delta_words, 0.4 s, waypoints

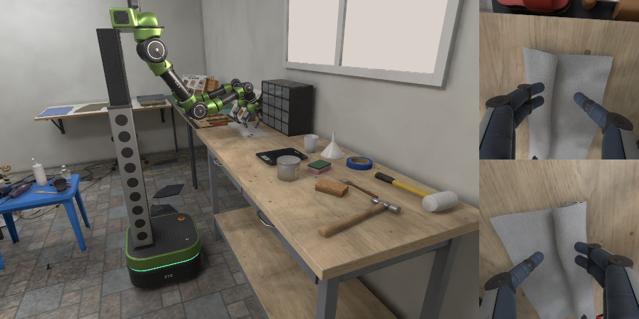R 56 486 1827, -17 98 -6, -95 -18 -26, 47, tips 0 -32 146, 12 31 147, -12 31 147. L -3 487 2001, -17 98 -6, 91 18 36, 44, tips 0 31 146, 12 -30 146, -12 -30 147. Base. Camera 547, -1 36 93, 100 3 0

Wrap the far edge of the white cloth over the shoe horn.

R right 45 down 2 near 34 tipaway 2 cw 3 tipright 8 close 1t500500500i500500500m500500500 L right 22 down 2 away 39 tipaway 3 ccw 3 tipright 8 open 1t500500500i500500500m500500500 B500500500
